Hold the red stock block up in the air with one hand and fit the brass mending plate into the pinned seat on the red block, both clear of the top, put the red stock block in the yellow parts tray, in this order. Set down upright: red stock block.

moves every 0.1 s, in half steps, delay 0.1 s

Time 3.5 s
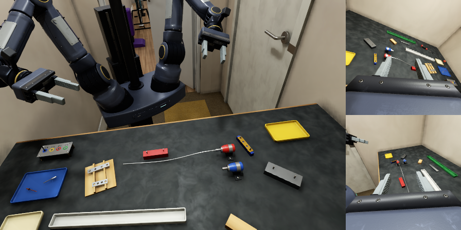C541 R423578365593532482483495402048e375525445 L532582407490538408406467497044e505528524

R561572492504488531500 L536562433534488487500
R561572492503488529500 L536562433533488488500
R556568494504488527500 L533558438532490488500
R551564494504490527500 L533554443529490488500
R552562492502490526500 L533552443529490488500e534500412
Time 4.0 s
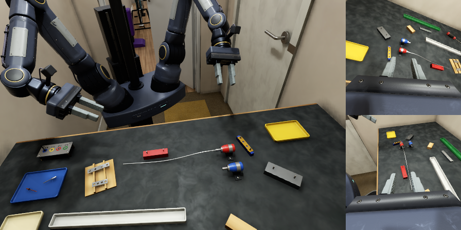C541 R438596363583555493495496400036e376524433 L541596390503563423404481480038e518525502

R557566492503488529500 L533556438531490489500e513498391
R558570493503488529500 L534560437532490488500e490498374
R557570492503488529500 L536562442532488488500e474502370
R557570492502490526500 L531564446525490491500e471510377
R554570493501492523500 L525568454515494492500e476520394
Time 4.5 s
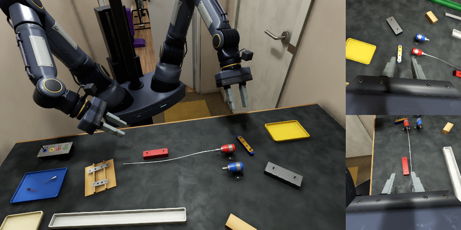C541 R453613360567574503506499400036e383526415 L549611374516580443405497469038e516525471

R551570494500494516500 L521574461509498496500e486526408
R544566494501496507500 L516572470e497528426
R535554494501498503500 L512560477e503524445
R524538497 L509544484
R512520499 L502524492
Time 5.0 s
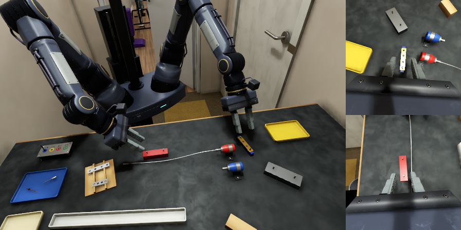C541 R464628358561579506510500400036e393530401 L553628366518582446405500469038e515532453

R504510502
hold
L499500502
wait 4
L498502504
hold
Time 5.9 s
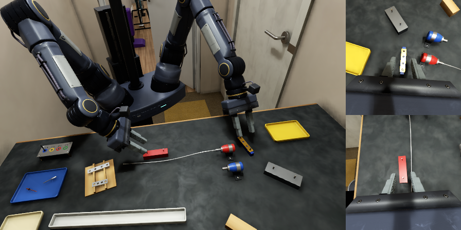C541 R465629358561579506510500400036e393530400 L553629365518582446405500468038e515532452

L499500502
hold
R498504504 L500502500
R501510503 L501514498
R504520505 L501528494e498512478
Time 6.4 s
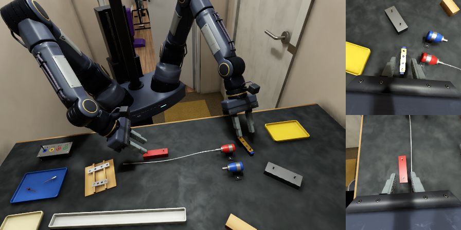C541 R465630358561579506510500400036e393530399 L553630365518582446405500468038e516533452

R509536505 L503540490e498518470
R509546505 L501542489e503520470
R509544505 L503534495e509514480
R506534506 L501520498498500499462e507508490
R504522505 L500508500
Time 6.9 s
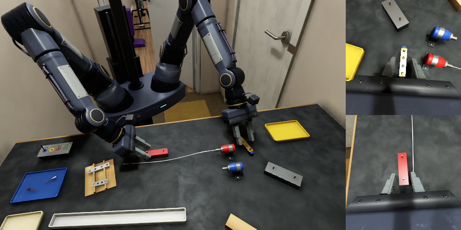C541 R467639359561579506510500400036e396534393 L554638363518582446405500469038e517537446

R501514503 L499504502
R500506500
hold
hold
R499502502499502502464
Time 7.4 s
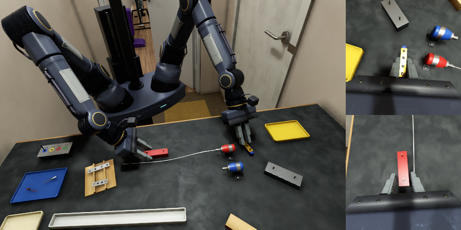C541 R467641359561579506510500400036e396535391 L553638363518582445405500469015e517537445

hold
R499502502500500500500
hold
hold
hold
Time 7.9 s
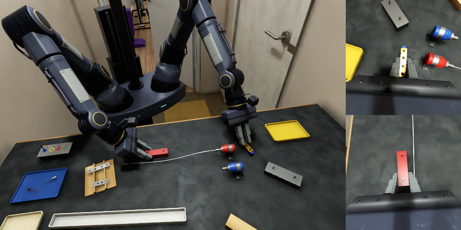C541 R467641359560579506509500400024e397535391 L553638363518582446405500468015e517537445

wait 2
R499492502 L499494502
R501482503 L499488502
R506466506498498499500 L499476502
R513456509500494500500 L500466500
R530452521500488500500 L499460502
R548454533500480500500 L499458502
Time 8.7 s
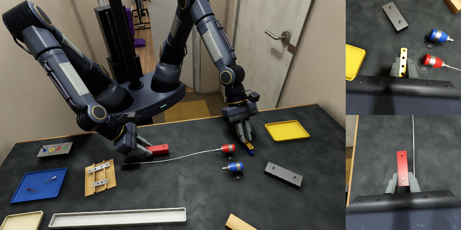C541 R469634360560580507512500401024e397531397 L554633363518582445405500468015e514534448

R569458544500472500500 L498458504500502500500
R578466549500466500500 L493462505500506500500
R584468554501464498500 L485466510500514500500
R585468557501464498500 L474468515500524500500
R579470552499468497500 L464476521500532500500
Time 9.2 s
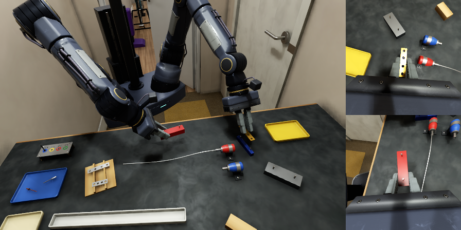C541 R488624372556580524538501408024e407531396 L551623364514582444403500475015e513530455

R571474545498470499500 L457478525500538500500
R550480534500478500500 L456480526500540500500
R533486522501486498500 L455478528500542500500
R514494512501494498500 L455478528500540500500
R504498505 L455480528500540500500
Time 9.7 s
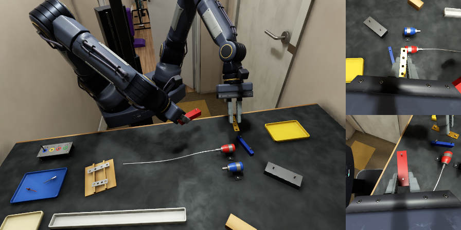C541 R502618381550579534556500417024e415533395 L541616371495582443400501510015e519528467

L455480528502540501500
L455478528501542503500
L455478528499542502500
L457478529500540500500
L457478529500540500500
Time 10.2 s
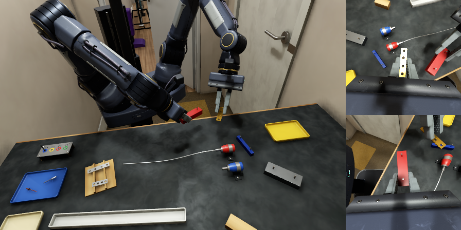C541 R503618381550579534556500417024e415533395 L529611378474582448411500545015e522527474

L457478529500540500500
L456480531500540500500
R499500502 L456480531500540500500
L456484526500538500500
L456490519502534501500
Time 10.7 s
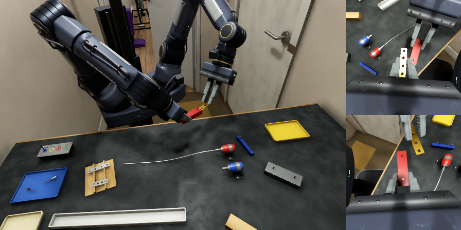C541 R503618381550579534556500417024e415533395 L519605385458582460432501573015e522526477

L452504504502524501500
L454518489500514500500
L458528482
L468528483
L482520491
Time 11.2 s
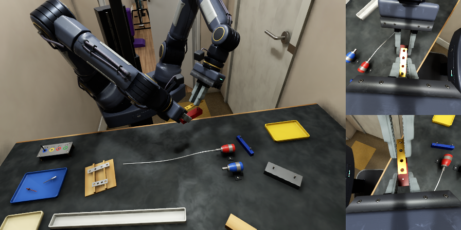C541 R503618381550579534556500417024e415533395 L507608384453582468444500583015e522527472

L492512498
L497506501
hold
hold
hold
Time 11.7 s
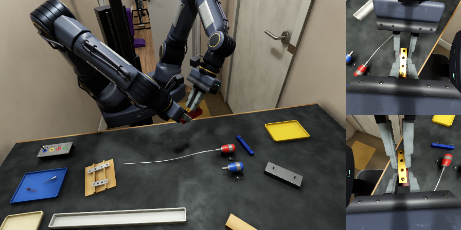C541 R503618381550579534556500417024e415533395 L506610383453582468444500583015e522528471

L500502500
L502506501499500502500
hold
L499506502
L497506501
L499508502
